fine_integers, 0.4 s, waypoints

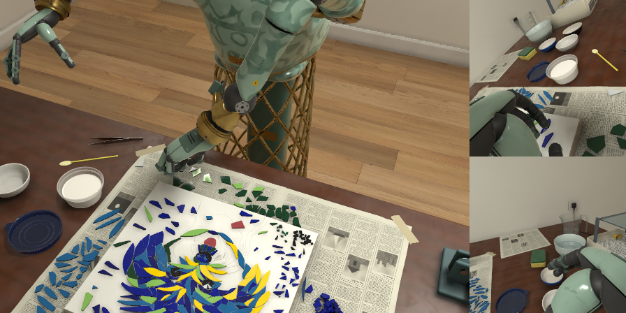R 407 -277 232, 48 57 -67, 74 -67 -3, 81, tips 13 -10 103, 18 89 104, 3 90 105. L 396 -12 71, -14 -18 -97, -79 62 0, 14, tips 15 -21 90, 15 -58 92, 6 -37 62. Camera 954 335 725, -67 -28 -69, -39 92 0
40714,-27703,23217,-23643,-10310,-10381,8060,1260,-1033,10330,1784,8898,10428,338,8962,10528,39614,-1212,7146,12800,-26393,1445,1408,1454,-2086,9028,1462,-5839,9174,552,-3668,6189

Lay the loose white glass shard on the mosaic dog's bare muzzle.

40719,-27764,23275,-23636,-10302,-10389,8060,1258,-1031,10331,1784,8896,10429,337,8961,10529,38236,-5699,6900,7117,-29287,432,1412,1457,-2064,9029,1464,-5845,9170,553,-3669,6154
